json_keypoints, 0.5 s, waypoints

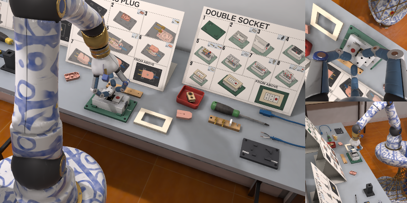R 415 187 77, 12 -24 -96, -43 86 -27, 35, tips 0 -20 129, 26 9 131, -26 9 132. Base. Camera -63 -413 798, 53 47 -70, 72 -69 9
{"arm": {"points": [401.0, 216.1, 192.5, 426.6, 163.8, 84.1, 403.3, 210.9, 69.5], "thumb": [0.0, -20.5, 128.6], "index": [25.9, 9.3, 131.1], "middle": [-26.3, 9.2, 131.7]}, "base": [0.0, 0.0, 0.000]}

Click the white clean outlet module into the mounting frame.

{"arm": {"points": [403.5, 210.8, 180.5, 425.9, 167.5, 69.1, 408.3, 201.8, 59.3], "thumb": [0.0, -19.9, 127.9], "index": [12.2, 7.3, 124.5], "middle": [-12.7, 7.0, 125.1]}}
